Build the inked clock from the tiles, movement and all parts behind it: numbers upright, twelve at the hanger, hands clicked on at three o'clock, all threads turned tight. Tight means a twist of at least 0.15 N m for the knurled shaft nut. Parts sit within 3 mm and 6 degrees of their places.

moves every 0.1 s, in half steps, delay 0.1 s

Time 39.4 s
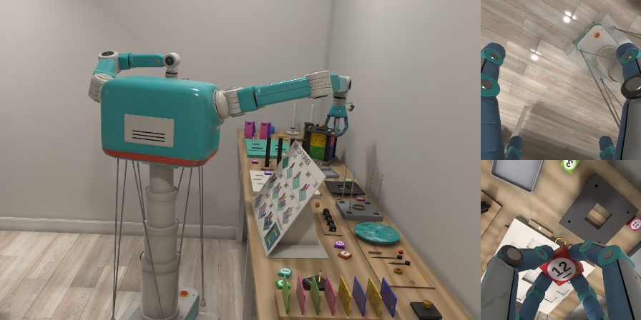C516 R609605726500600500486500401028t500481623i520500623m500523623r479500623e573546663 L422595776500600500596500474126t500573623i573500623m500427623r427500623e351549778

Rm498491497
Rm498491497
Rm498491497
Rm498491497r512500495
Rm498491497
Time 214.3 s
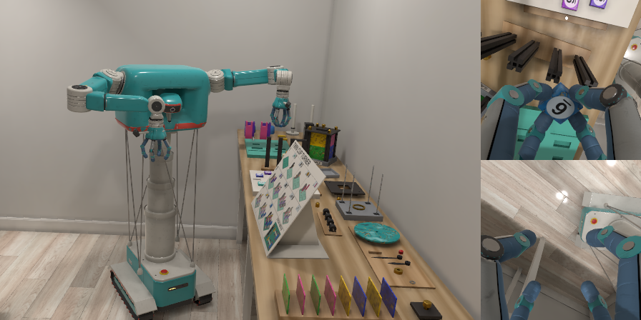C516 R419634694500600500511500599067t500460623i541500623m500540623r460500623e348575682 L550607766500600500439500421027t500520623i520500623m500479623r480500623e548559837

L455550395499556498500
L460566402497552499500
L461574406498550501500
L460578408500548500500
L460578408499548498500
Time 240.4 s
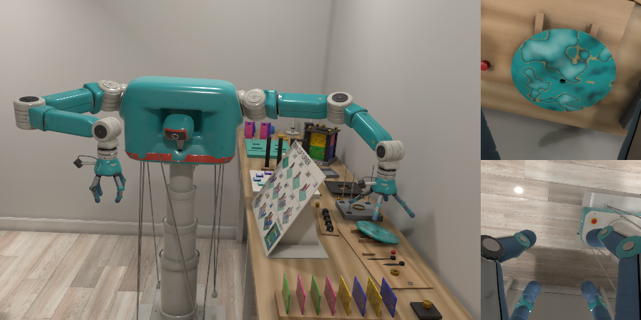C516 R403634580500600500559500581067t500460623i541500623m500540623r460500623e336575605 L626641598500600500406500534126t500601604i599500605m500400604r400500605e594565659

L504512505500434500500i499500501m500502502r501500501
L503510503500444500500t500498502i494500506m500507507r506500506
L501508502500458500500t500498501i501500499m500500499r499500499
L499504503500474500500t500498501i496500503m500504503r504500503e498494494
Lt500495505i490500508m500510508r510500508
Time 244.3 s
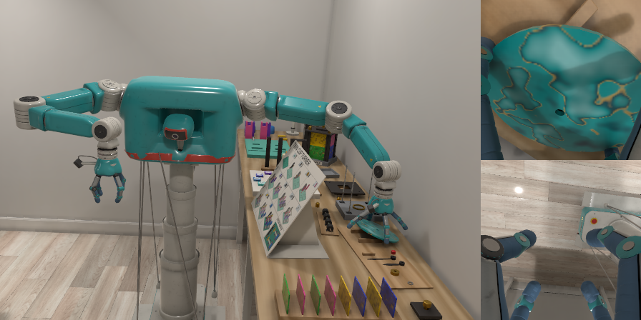C516 R403634580500600500559500581067t500460623i541500623m500540623r460500623e336575605 L625657598500600500401500489126t500598605i580500619m500402606r420500619e593573655

L474494486
L477500489
L482506492
L490510495
L495510498
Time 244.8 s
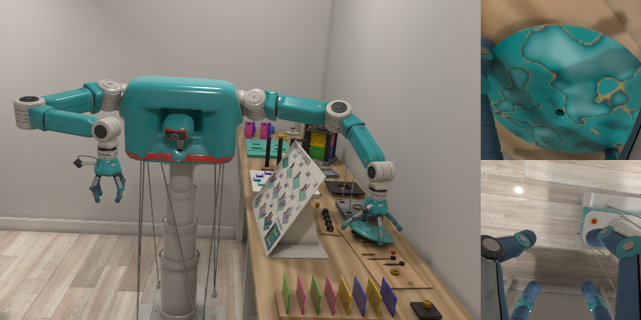C516 R403634580500600500559500581067t500460623i541500623m500540623r460500623e336575605 L620658595500600500401500489126t500598605i580500619m500402606r420500619e593573654

hold
hold
hold
L501498502t500492507i501500500m500509507r499500500
Lt500488509m500513509
hold
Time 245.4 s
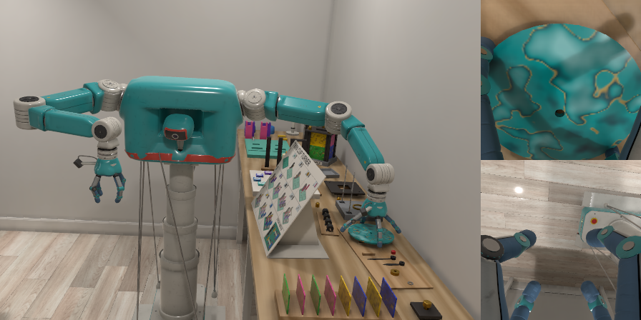C516 R403634580500600500559500581067t500460623i541500623m500540623r460500623e336575605 L620659595500600500401500489126t500593610i581500618m500408611r418500618e593573654

Lt500493505m500510507r502500501
Lt500490507i499500500m500511507
Lt500498501i494500503m500503502r507500503
Lt500493503i482500507m500512505r518500507
Lt500487504i469500509m500524507r532500509
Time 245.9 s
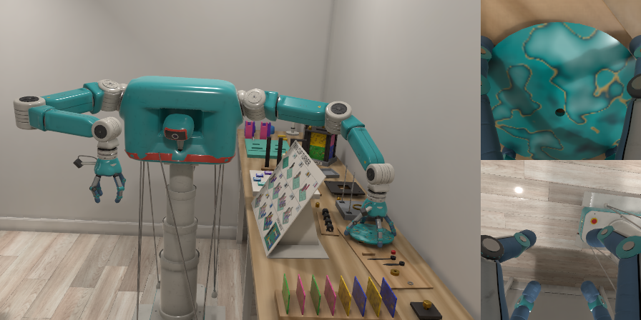C516 R403634580500600500559500581067t500460623i541500623m500540623r460500623e336575605 L620658595500600500401500489126t500582617i580500619m500418618r420500619e593573654

Lt500480507i458500509m500535509r542500509
Lm500533508
Li459500508r541500508
Li459500508
hold
Lt500484505
hold
L501492502
L501478502
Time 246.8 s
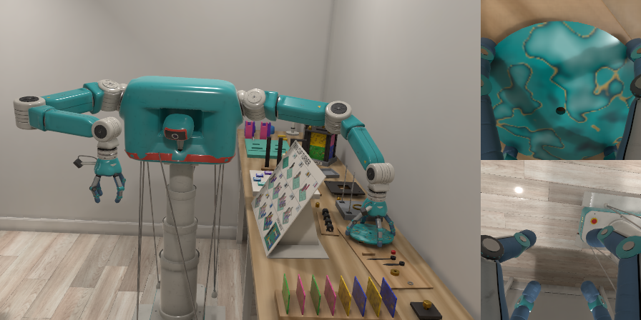C516 R403634580500600500559500581067t500460623i541500623m500540623r460500623e336575605 L620658595500600500401500489126t500578619i579500620m500422619r422500620e593573654

L500466500
L498462501
L501468502
hold
hold
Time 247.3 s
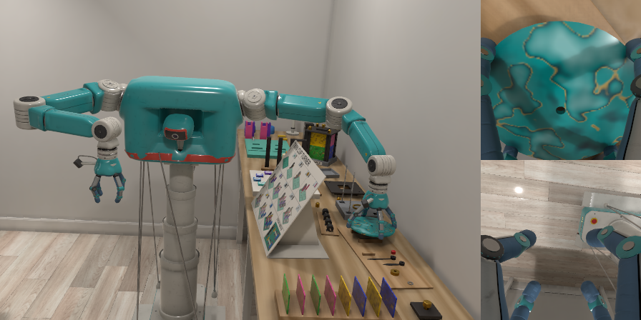C516 R403634580500600500559500581067t500460623i541500623m500540623r460500623e336575605 L620651595500600500401500489126t500578619i579500620m500422619r422500620e593569656

hold
L497470503
L495438508
L487406522
L477390536
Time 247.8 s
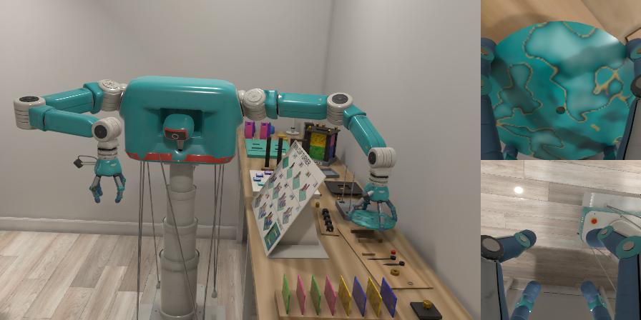C516 R403634580500600500559500581067t500460623i541500623m500540623r460500623e336575605 L618640597500600500401500489126t500578619i579500620m500422619r422500620e594562660

L469380543
L466380547
L466380547
L466388547
L469424543
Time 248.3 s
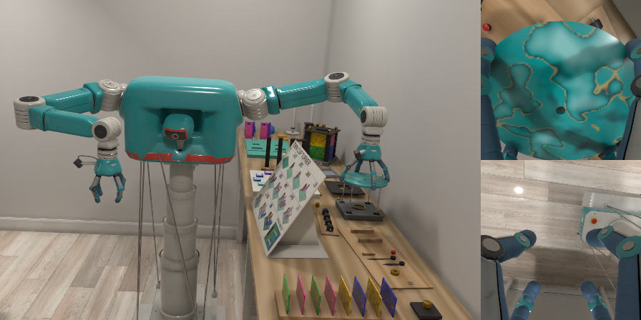C516 R403634580500600500559500581067t500460623i541500623m500540623r460500623e336575605 L609609609500600499401500490126t500578619i579500620m500422619r422500620e593546678

L473462538502502499500i458499508r541499508
L484486521
hold
L501498502501500502500
hold
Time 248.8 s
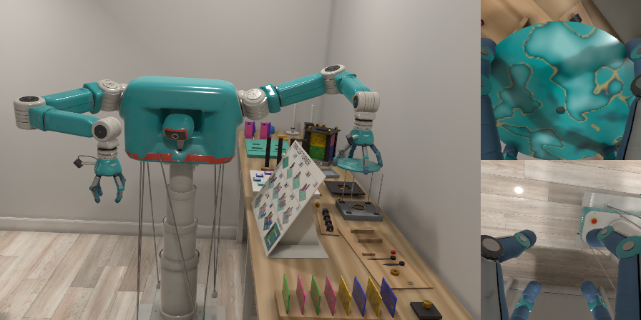C516 R404634580500600500559500581067t500460623i541500623m500540623r460500623e336575605 L606604613500600500400500490126t500578619i579500620m500422619r422500620e592542683

L499498503
B499500501
B493500505
B482500514
B470499526
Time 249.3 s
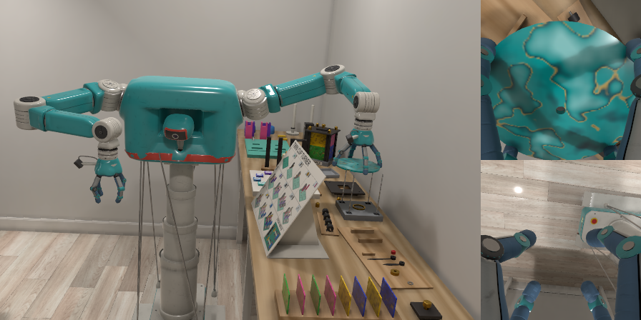C516 R404634581500600501558500581067t500460623i541500623m500540623r460500623e336575606 L606605616500600501401500490126t500578619i579500620m500422619r422500620e591542685

L500494513 B458499535
R502496506 L501496508 B449500542
L500496504 B442500550
B438500558
B437501562
